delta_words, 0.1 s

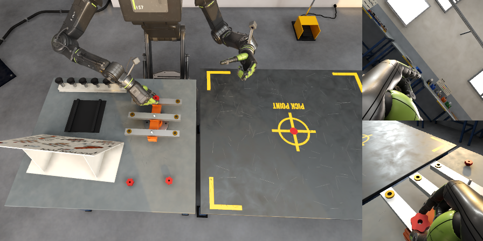R -145 852 554, 51 82 26, 44 1 -90, 16, tips 15 25 124, 15 68 125, 7 45 63, -10 43 56, -22 42 51. L 180 624 525, -81 -13 -57, -59 17 79, 72, tips 15 12 123, 16 -105 124, 6 -44 79, -10 -40 71, -22 -39 65. Base. Camera 965, -2 89 45, 100 3 0

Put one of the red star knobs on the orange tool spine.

R right 0 close 16t500507499i501493499m500500500r500500500l500500500 L right 0 tipaway 0 open 1t500500500i500500500m500500496r500500495l501500496
